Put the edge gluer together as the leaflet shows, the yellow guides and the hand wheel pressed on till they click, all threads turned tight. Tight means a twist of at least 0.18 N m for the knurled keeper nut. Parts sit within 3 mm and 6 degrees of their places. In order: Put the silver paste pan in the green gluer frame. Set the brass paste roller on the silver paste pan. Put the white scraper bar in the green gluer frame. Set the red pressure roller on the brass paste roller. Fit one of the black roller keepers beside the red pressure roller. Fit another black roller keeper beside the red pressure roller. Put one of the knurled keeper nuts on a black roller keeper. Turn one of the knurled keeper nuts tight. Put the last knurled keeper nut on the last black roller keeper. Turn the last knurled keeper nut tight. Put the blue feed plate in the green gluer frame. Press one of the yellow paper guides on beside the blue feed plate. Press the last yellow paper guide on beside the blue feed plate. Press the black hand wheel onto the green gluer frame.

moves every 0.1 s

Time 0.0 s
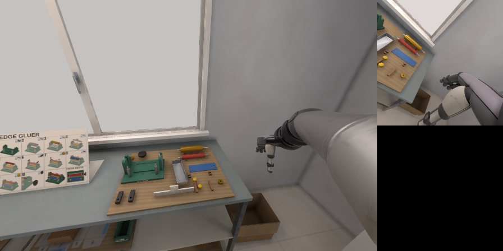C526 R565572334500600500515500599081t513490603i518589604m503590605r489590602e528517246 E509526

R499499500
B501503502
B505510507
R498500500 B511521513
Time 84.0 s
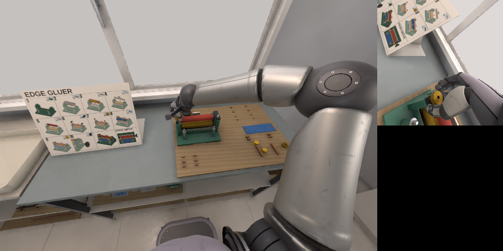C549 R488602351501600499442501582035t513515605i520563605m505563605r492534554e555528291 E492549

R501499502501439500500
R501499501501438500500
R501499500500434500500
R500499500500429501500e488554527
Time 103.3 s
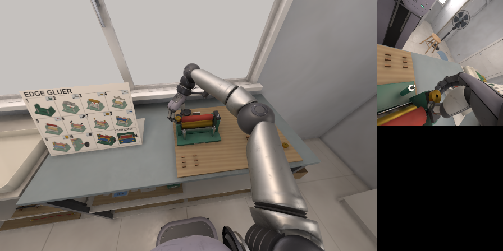C549 R488603351500600500429500429025t513521604i520558605m506558605r492534555e544562309 E492549

Rt500499500i500497500m500496500
Rt500501500i500498500
R500499500t500508498i500499499m499499499r500500499
R500499500500500499500t501511498i499497499m499497499r500500497
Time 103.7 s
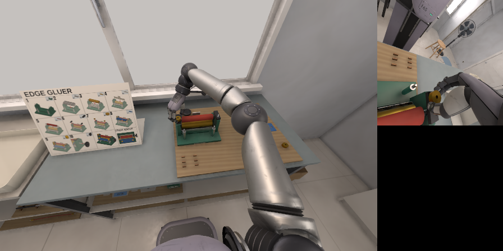C549 R488603351500600500435500424022t513521604i520555605m505555605r492534555e541562310 E492549

Rt501512497i499496499m500496498
Ri499495499m500495498
Rt501512497i499493498m500494498r500500498
R499499499500511500500r500500498
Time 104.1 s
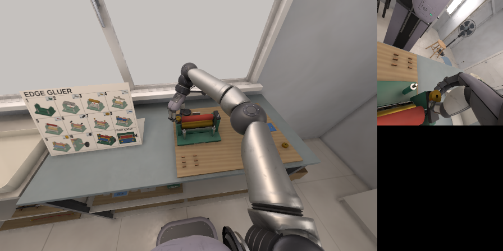C549 R488603351500600500435500424019t513523604i519555605m505554604r492534552e541562309 E492549

R499499499500528500500r500500498e535498496
R500499499501548500500t501513496m500494498r500500498
R500498499501562500500i499493498r500500498
R500498499501570500500t501514496r500501498
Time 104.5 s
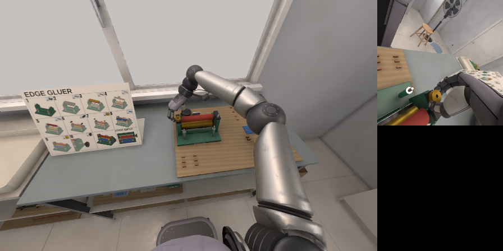C549 R488603351501600501410502456019t512523604i519555605m505554605r492534550e554560307 E492549

R500498499500574501500t502515496i499491498m500493497r500501498e551471474
R499499498500573502500t502516495m499492497
R499499498501568502500r500501499
R498499498501564502500r500501499
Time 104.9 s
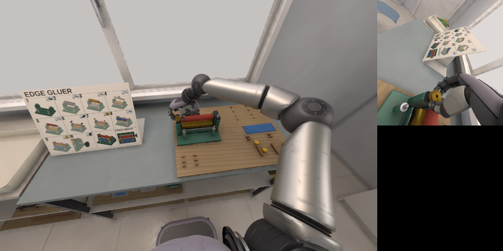C549 R488603351502600500406502534018t512523604i520555605m505554604r492535548e567549299 E492549

R498499498500561501500
R498499498500561501500
R499499499500563501500
R500499499501567500500e420448468
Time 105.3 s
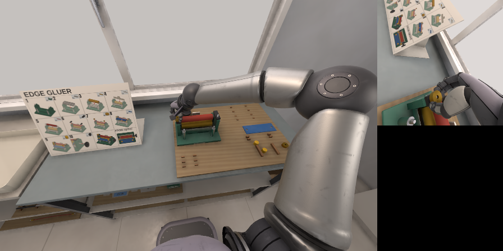C549 R488603351501600499447501585018t510523604i519554605m504554605r492536547e554527290 E492549

R500499499501571500500t506517495
R500499500502574499500
R500499500502576499500e427500490
R499499499502577499500
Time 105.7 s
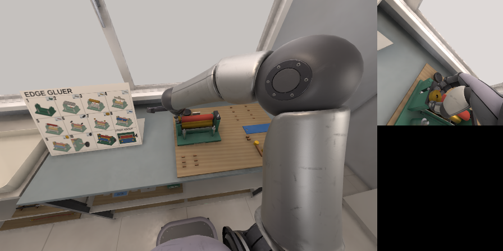C549 R489603352500600499523501597018t512523604i520554605m504553604r492536547e530519283 E492549

R499499499501574500500
R498499499500568500500e455529513
R498499499500543500500t501509498i499496499m500497499
R498499499500505499500t500501500i500501500m500501500
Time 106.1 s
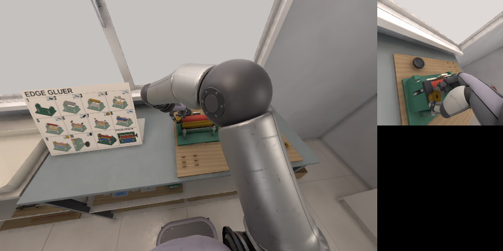C549 R489603352500600501583500556019t512522604i520554605m504553605r492536547e515526286 E492549

R499499499500468499500t501499500i500502500m500501500
R499499499499442500500t501498500i500503500m500502500e537476490
R499499498499429500500t501497500i500504500m500503500
R498500498499424500500t500495500i500506500m500507500r500499502e564485499
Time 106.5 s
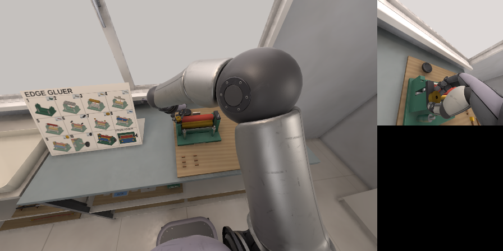C549 R489603352500600500549500587025t513519604i519557605m504556605r492536547e523521283 E492549

R498500497500424500500t500495500i500505500m501507500r500499504
R498500497500426500500t500497500r500498505
R498499498500430500500t500499500i500502500r500499505e584531525
R499499499500434500500r500499504
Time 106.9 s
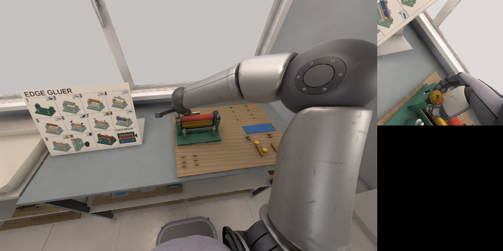C549 R488603351501600499470501595035t513515604i520562605m505563605r492534552e545522287 E492549

R501499501501437501500r500500503
R502499502501438501500
R502499501501438501500
R501499501501437500500t500505500i500495500m500496500
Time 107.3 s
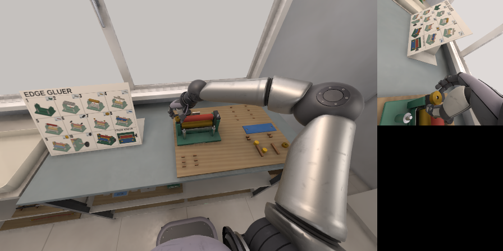C549 R488602351501600500416501554035t513515604i520563605m505563605r492534555e565542296 E492549

R500499500500438500500t500507500i500494500m500495500
R499499499500442501500t500506499i500498500m500498500
R499499498500459502500t500503500i500497500m500497500
Rt500503500i500495500m500496500
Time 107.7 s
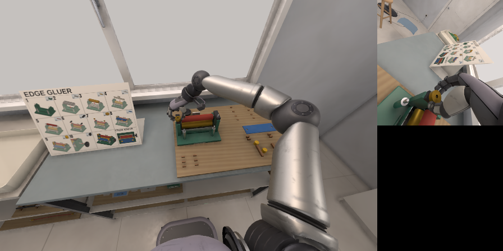C549 R488602351501600499400501495025t513521604i520559605m505559605r492534555e563555303 E492549

R499499499501491501500t500498500i500495500
Rt500498500i500498500m500496500
Rt500505499i500498499m500499499
Rt501513497i499495498m500496498r500500498
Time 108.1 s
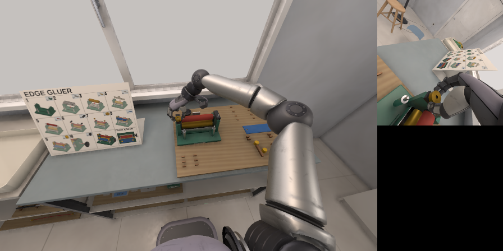C549 R488602351499600500401500487022t513520604i520555605m505555605r492534555e562556304 E492549

Rt502520495i499492498m500493497
Rt501518495i499492498r500500497
R499499499500504499500i499491497m500492497e503501499
R499499499500521499500i499491497r500500498e512492493
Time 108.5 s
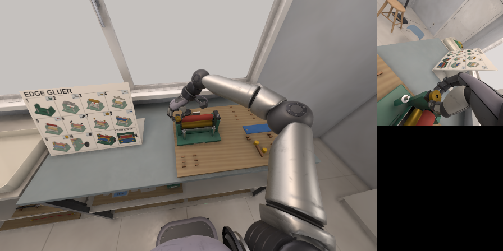C549 R488602351500600500401500488019t513523604i520555605m506555605r492534552e562556304 E492549

R499499499500539499500r500500498
R499499499501554500500m499492497r500500498
R499499499501560501500
R498499499500562501500r500501498
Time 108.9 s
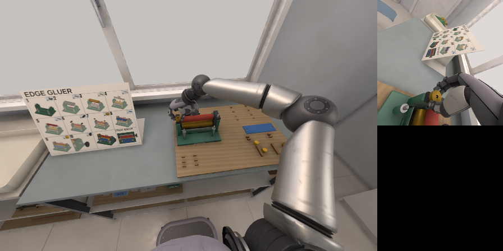C549 R488603351502600501407501536019t512523604i520554605m505555604r492534550e567547299 E492549

R498499499500562501500
R499499499500563501500e440429466
R500499499501565501500t504517495i498493498r500501498
R500499500501568501500
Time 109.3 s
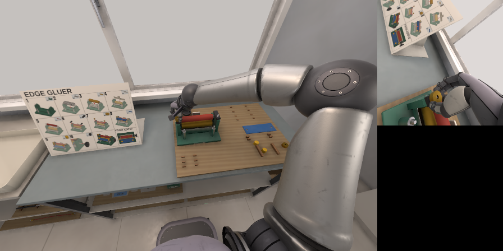C549 R488603351501600499450501587019t510523604i520553605m505556605r492535548e551525289 E492549

R501499500501568501500e418472472
R500499500501566500500
R500499499501551500500
R500499499501531500500
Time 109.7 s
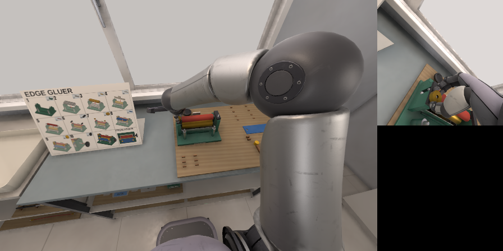C549 R489603351500600500519500598018t509524604i520554605m505554604r492536547e528518282 E492549

Rt507517495i499491498r500501500
hold
Rt509517495i498491497
hold
hold
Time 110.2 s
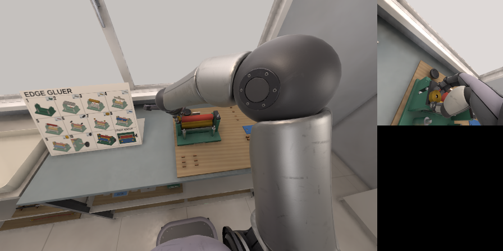C549 R488603351500600500530500595018t509524604i520554605m505554604r492537547e525518281 E492549

R498500499500495500500t509515495i499492497m500494498
R498500499500488500500t504507498i500496499m500497499
R498500499500471500500t500499500i500501500m500501500e527499505
R497500499500455500500t500498500i500502500m500502500
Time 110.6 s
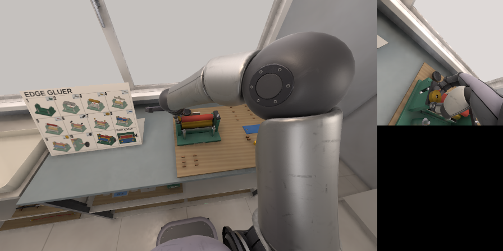C549 R488603351500600500513500599021t509522604i520556605m505555604r492537547e527518281 E492549

R498500498500442500500t500497500i500503500m500503500
R498500498500436500500t500497500i500503500m500503500
R499500498500436500500t501493500i500507500m500507500r500499503e587547535
R500500499501437500500t502494500m500508500r500499504
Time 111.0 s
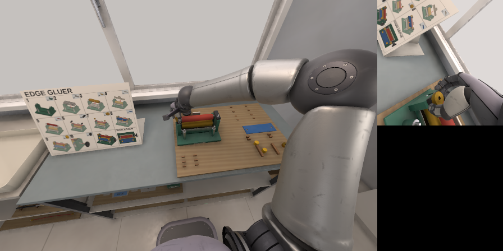C549 R487603350500600499447501585031t509517604i520561605m505562605r492536548e549524288 E492549

R503499501501439500500t503496500m500505500r500499504
R504499502501440500500m500501500r500499504
R503498501501438500500r500499504
R502499500500436501500r500499504
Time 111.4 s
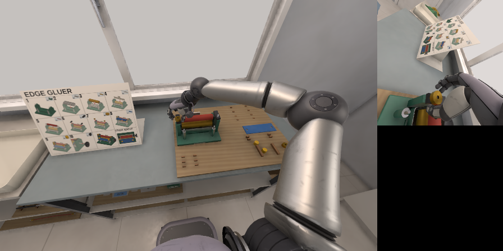C549 R488603351502600500406502534036t512515604i520564605m505564605r492534554e566545298 E492549

R501499499500434501500e484547525
R500499499500433501500
R499499499500433501500
R499499499500433501500
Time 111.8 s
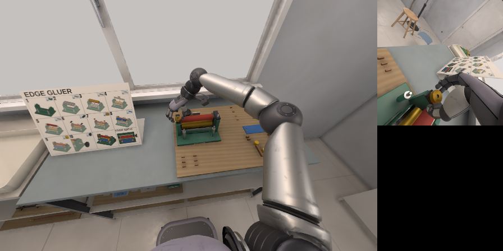C549 R488603351501600500407501463037t512515604i520564605m505564605r492534555e559558306 E492549

R499499498500445501500t501508500i500491500m500492500
R499499498500465501500t501511500i500488500m500489500
Rt500511500m500489500
Rt501509498i499497499m500497499r500500499
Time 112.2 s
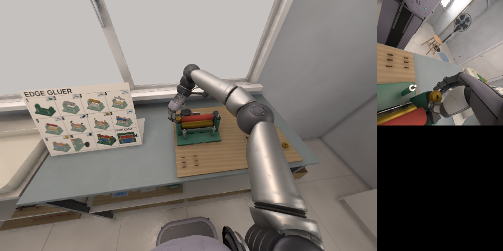C549 R488603351500600500428500430021t513522605i521555606m505555605r492534555e545561309 E492549

Rt502523492i498491496m500493496r500500497
Rt505536482i497484493m500486492
R500499499t504532485i498484494m500486493
R502498501t504533483i498483493m500486493r500500498
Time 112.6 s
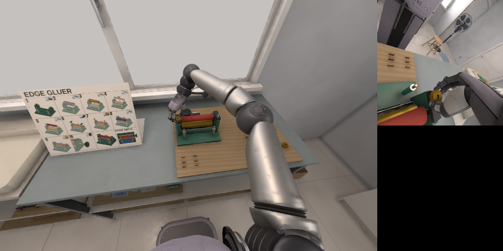C549 R489603351500600500429500430017t513525604i521555605m505555604r492534553e545561309 E492549

R502498501500511499500t505533483m499485493r500500498
R502499501500528499500i496483493r500500498e532498494
R502498500501544500500r500500498
R502498500501553500500
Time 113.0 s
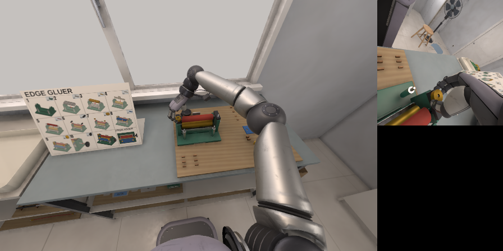C549 R489603352501600500412501453017t510527603i521556605m503556604r492534550e552561308 E492549

R501498500501557501500i497482493m501483492r500500498
R501498500500558501500
R501498500500547502500
R501498500500530502500t512530485r500501499
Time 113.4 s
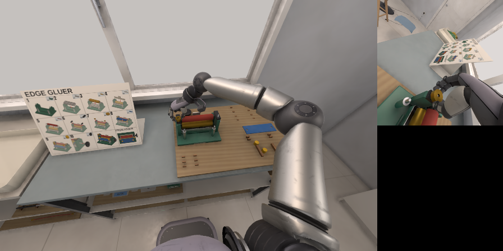C549 R489603351501600500400501508015t505528602i522554604m506557604r492534548e566554302 E492549

hold
Rt516529486
hold
Rt517527486i495485494m499483492r500501499
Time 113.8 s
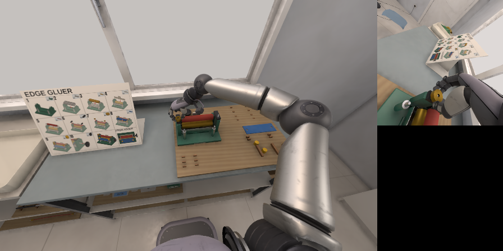C549 R489603351500600500401500515015t505527602i522554604m506557604r492535548e568553301 E492549

R501498501501500499500t513520492i496489496m499488495
R499498499501496499500t503506499i499497499m499496499r499500500
R497498498501489499500t499499500i501500500m499501500r500499501
R497498498500476500500t499498500i501501500m500502500
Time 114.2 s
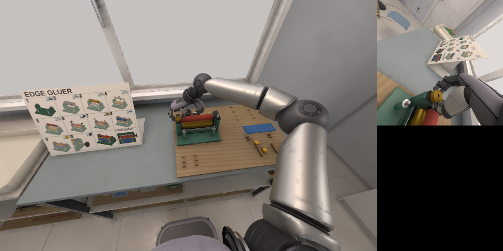C549 R489603351500600500400500509019t504525603i522555605m506559605r491535548e567553301 E492549

R497499498500463500500t500498500i501503500m500503500
R498499498500454500500t501496500i500504500m500504500e469521517
R499499499500450500500t505490501i499507501m500506501r500499503
R499499499500449500500t507489501i498506500m500503500r500499505
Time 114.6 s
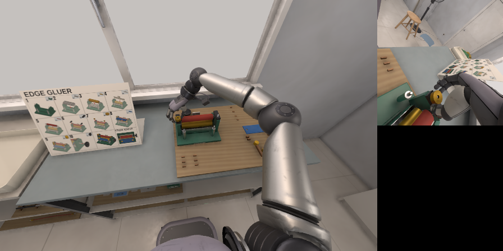C549 R488603351501600500408501461031t507518603i522561605m506564605r492534550e558558306 E492549

R499499499500452500500t507502501i497496500m500495500r500499507
R499499498500466500500t504509501i498491500m500488500
R500499498500481500500t502512500i499490500m500489500
Rt501506499i500498499m499498499
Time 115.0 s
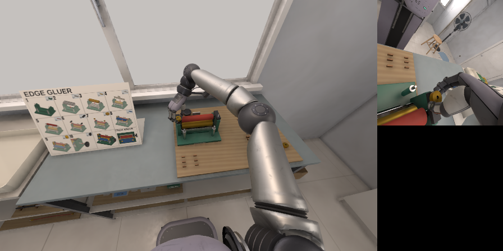C549 R489603351500600500428500431020t512522605i520554605m506555606r492534555e546561309 E492549

Rt502518494i499495498m499495497r500501498
Rt504532486i498488495m499487493r500500497
R499499499t505536481i498483493m499483491
R500499500t504534482r500500498
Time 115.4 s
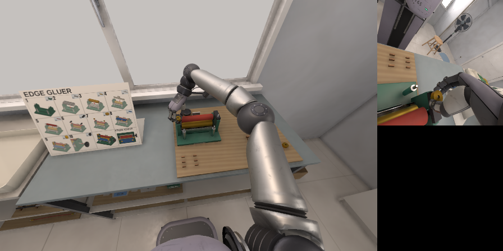C549 R489603351500600500429500430016t513526603i521553604m504556604r492534553e545561309 E492549

R501499501500504500500t504535481i497482493m500481491r500500498
R501498501500519500500r500500498
R500499500500536500500r500500498
R500499500501549500500e551489487
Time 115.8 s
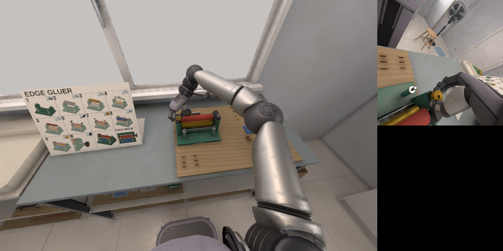C549 R489603351501600500415501447016t510526603i520552604m506557605r492534550e550560309 E492549

R500499500501556500500t506534483r500500498
R499499501501558501500t509532484i497485494r500501498
R499499502500555501500t512530486i497487495
R499498503500539502500t515529487i497490496m497481492r500501499e522484486
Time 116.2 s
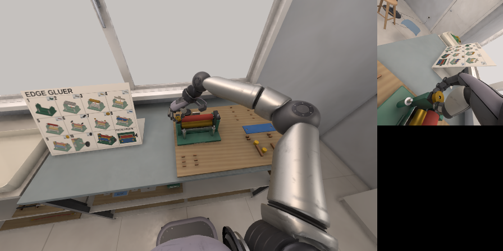C549 R489603351501600500400501503014t503527602i520549604m507558605r492535548e564555304 E492549

R500498504500523502500t516528488i498492497m497483493r500501499
Rt517526489
Rt518526489i498494497r500501499
Rt518525489m498479491
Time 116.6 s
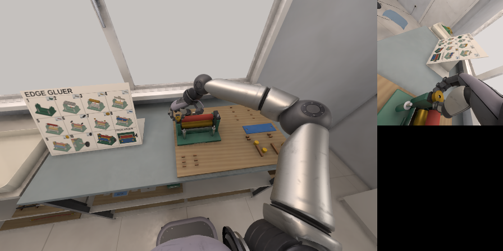C549 R489603350500600499401500515015t505527603i521550604m505559605r492536547e568553301 E492549

Rt515523491i497492497m499481492
R499499504501499500500t508511497i498496499m499490497
R497499503501494499500t499500500i500499500m499500500
R496499503501483499500t499499500i500501500m500502500
R497500503500469500500t500498500i500503500m501503500
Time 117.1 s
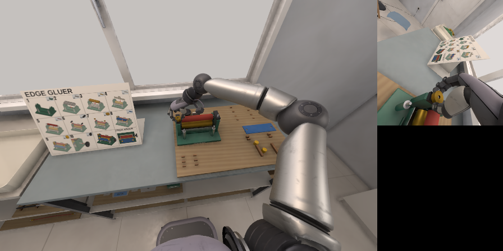C549 R488603351501600500400501508019t504524603i522551604m505560605r492536547e566554302 E492549

R498500502500458500500t500497500i500504500m501504500
R498500501500451500500t503490500i500510500m500508500r500499503
R499499500500449500500t506489501i500511501m500504500r500498505
R499499499500449500500t507496501i498507501m500499500r500498507
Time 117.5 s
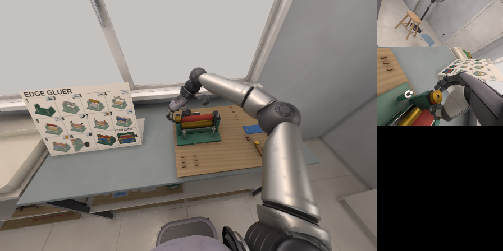C549 R488603351501600500408501461035t507516604i522561605m505567605r492535550e556559307 E492549

R499499498500459501500t506510501i498491501m500488500r500499506
R499499498500474501500t503513501i499488500m500488500
Ri500493499m500488499
Rt501499499i500497499m500494499
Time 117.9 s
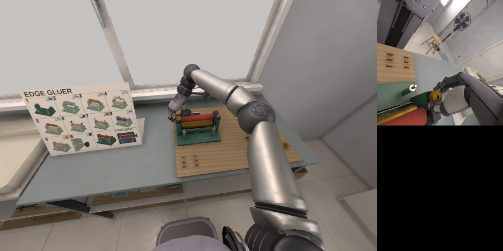C549 R489603351500600500428500431021t512521606i520555606m506556606r492534555e545561309 E492549

R499500498500499499500t501511497i499493498m500496498
Rt503526490i498487496m499490495r500500498
R500499499t504537484i497483494m499485493
Rt505538482i497482493m499485493r500500497
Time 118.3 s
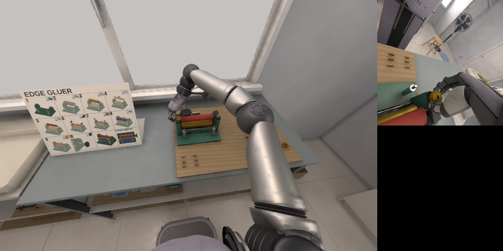C549 R488603351500600500429500430018t511523604i520553605m505554605r492534554e545561309 E492549

R501499500t506538481i497481492m499484492
R502499501t507539480i496480492m499483492r500500498
R503499502500511500500t507537481r500500498e512501499
R502499502500528500500t507534483i497481492m501484492r500500498
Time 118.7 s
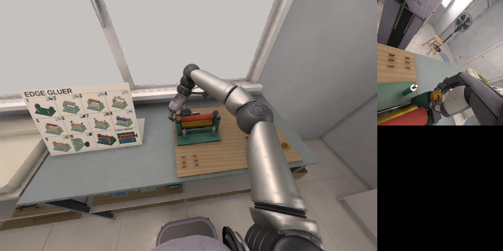C549 R489603351500600500428500431018t510524604i517554606m503555605r492534551e545561309 E492549

R501499502501544500500t507532485i501481493m501485493r500500498
R501499502501553500500t508530487r500500498e553489485
R502499501501557500500t509528489i496484494m498484493r500500498
R502499501501558501500t511525490i495486495m499484493r500501498
